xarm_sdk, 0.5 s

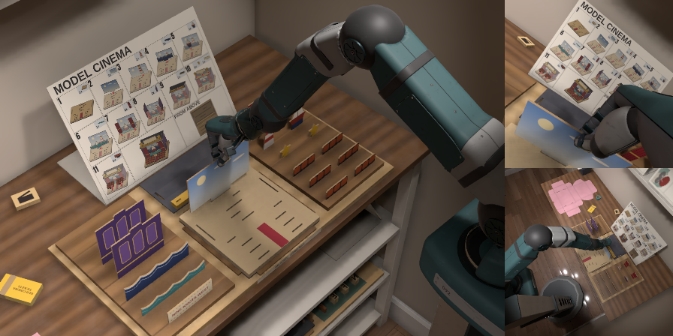R 135 -627 147, 10 -5 -99, -4 -100 5, 0, tips 16 37 124, 17 50 125, 7 45 62. Base. Camera 869 313 1380, -45 -51 -73, -75 66 0
arm.set_servo_cartesian([134.9, -627.2, 147.4, 177.1, -6.0, -2.2])
arm.set_gripper_position(0)
arm.move_thumb(16.1, 37.1, 124.3)
arm.move_index(17.1, 50.2, 125.2)
arm.move_middle(6.6, 44.7, 62.3)
base.move(0.0, 0.0, 0.0)

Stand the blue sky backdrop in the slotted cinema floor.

arm.set_servo_cartesian([135.4, -627.4, 141.7, 177.1, -6.0, -2.1])
arm.move_thumb(17.9, 46.9, 121.3)
arm.move_index(17.4, 48.0, 124.1)
arm.move_middle(6.6, 44.8, 62.2)
base.move(-0.1, 0.0, 0.0)
